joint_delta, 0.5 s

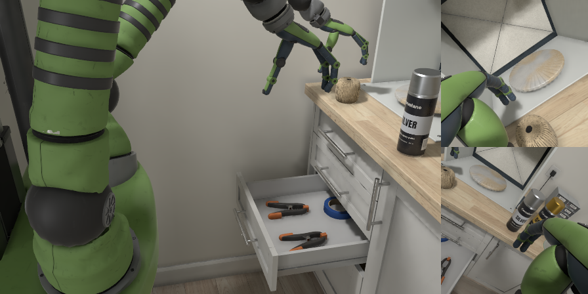R joints -72 26 -33 107 -39 41 65, 517 69 631, 0 0 -100, 100 0 0, 118, tips 15 -28 141, 23 110 144, 6 110 144. L joints 11 33 -3 76 2 23 -27, 800 426 556, 16 -1 -99, -98 7 -16, 118, tips 15 27 141, 23 -110 144, 6 -110 144. Torso joints 435. Camera 184 -782 958, 16 87 -47, 98 -19 -1

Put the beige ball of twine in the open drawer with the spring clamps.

R500501501499501501499500 L495514498487498493503500
